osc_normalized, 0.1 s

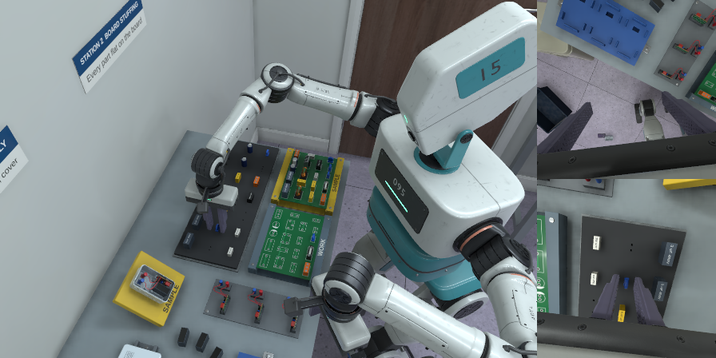R 551 -207 24, 0 -1 -100, 82 -58 0, 28. L 436 251 190, 0 0 -100, 0 -100 0, 128. Base. Camera 659 508 1040, -23 -62 -75, -94 34 0

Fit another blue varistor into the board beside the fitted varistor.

[0.003, 0.000, -0.014, 0.000, 0.000, 0.000, 0.57, 0.000, 0.000, 0.000, 0.000, 0.000, 0.000, -1.00, 0.000, 0.000, 0.000]
